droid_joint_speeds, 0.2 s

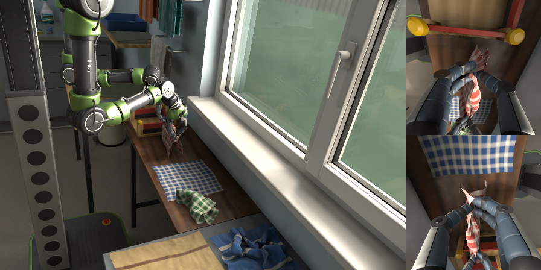R joints -24 -10 110 -17 -64 -153, 440 -92 123, 0 0 -100, -100 0 0, 0, tips 0 -7 144, 12 4 146, -12 5 146. L joints -26 -9 109 -18 -64 -152, 444 78 123, 0 0 -100, 100 0 0, 0, tips 0 6 145, 12 -3 146, -12 -4 146. Torso joints 739. Base. Camera -39 -1247 822, 41 77 -48, 90 -42 10

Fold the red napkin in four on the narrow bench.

[0.10, 0.18, -0.19, 0.06, 0.03, -0.10, 1.00, 0.000, 0.000, 0.000, 0.000, 0.000, 0.000, 0.000, 0.000, 0.000, 0.09, 0.18, -0.21, 0.05, 0.05, -0.08, 1.00, 0.000, 0.000, 0.000, 0.000, 0.000, 0.000, 0.000, 0.000, 0.000, 0.000, 0.000, 0.000, 0.00]
